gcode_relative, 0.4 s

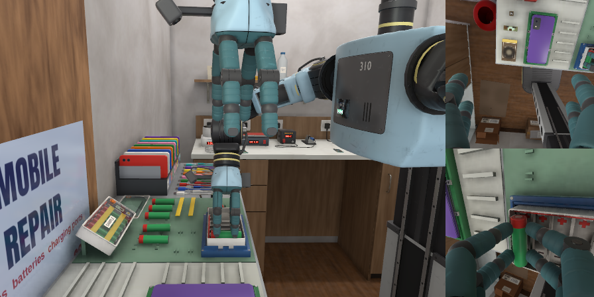R 381 -8 47, 6 43 -90, -9 -89 -44, 12, tips 19 -14 130, 19 13 131, -19 14 131, -19 -13 131. L 403 250 314, 0 0 -100, 0 -100 0, 112, tips 19 66 131, 19 -66 131, -19 -66 131, -19 66 131. Base. Camera 467 617 351, -12 -97 -20, -99 12 1

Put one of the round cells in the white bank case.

T1 G91 G1 X0.0 Y0.0 Z0.0 A0.0 B0.0 C0.0 S18.0
T1 M100 (thumb) 0.0 -10.4 3.1
T1 M100 (index) 0.0 15.4 5.1
T1 M100 (middle) 0.0 14.6 5.1
T1 M100 (ring) 0.0 -15.2 5.1
